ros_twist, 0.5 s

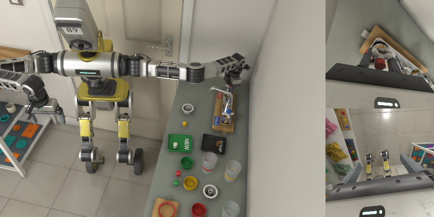R 388 -111 258, 0 0 -100, 0 -100 0, 110. L -27 730 73, 0 0 -100, 97 24 0, 41. Camera 1116 371 1190, -66 -1 -75, -3 100 2

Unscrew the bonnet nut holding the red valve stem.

right_twist: {linear: {x: 0.000, y: 0.000, z: 0.000}, angular: {x: 0.00, y: 0.00, z: 0.00}}
right_gripper: {position: 0.110}
left_twist: {linear: {x: 0.001, y: 0.000, z: 0.000}, angular: {x: 0.00, y: 0.00, z: 0.01}}
left_gripper: {position: 0.066}
